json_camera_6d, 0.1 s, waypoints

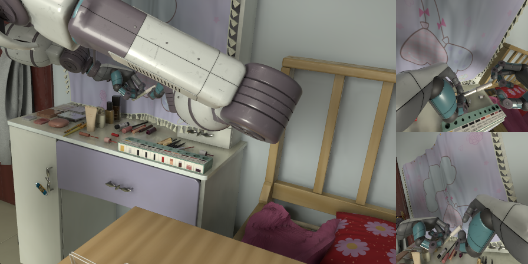R -136 -149 1349, -59 21 78, 49 -67 55, 13, tips 24 34 133, 26 82 135, 9 54 93. L -211 -119 1410, 59 79 -16, -53 24 -81, 0, tips 25 -44 134, 28 -69 136, 9 -56 78. Base. Camera 551, 8 -94 -33
{"right": {"position": [-0.136, -0.149, 1.349], "rotation": [-0.640, -0.711, -0.291, 0.494, -0.671, 0.554], "gripper": 0.013, "thumb": [0.024, 0.034, 0.133], "index": [0.026, 0.082, 0.135], "middle": [0.009, 0.054, 0.093]}, "left": {"position": [-0.211, -0.119, 1.410], "rotation": [0.601, -0.566, -0.564, -0.534, 0.240, -0.811], "gripper": 0.000, "thumb": [0.025, -0.044, 0.134], "index": [0.028, -0.069, 0.136], "middle": [0.009, -0.056, 0.078]}, "base": [0.000, 0.000, 0.000]}

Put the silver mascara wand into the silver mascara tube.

{"right": {"position": [-0.134, -0.156, 1.345], "rotation": [-0.526, -0.820, -0.224, 0.505, -0.513, 0.694], "gripper": 0.014, "thumb": [0.024, 0.035, 0.134], "index": [0.026, 0.082, 0.135], "middle": [0.009, 0.054, 0.093]}, "left": {"position": [-0.210, -0.124, 1.408], "rotation": [0.594, -0.564, -0.573, -0.556, 0.227, -0.800], "gripper": 0.000, "thumb": [0.026, -0.053, 0.129], "index": [0.030, -0.058, 0.129], "middle": [0.009, -0.056, 0.079]}, "base": [0.000, -0.001, 0.000]}
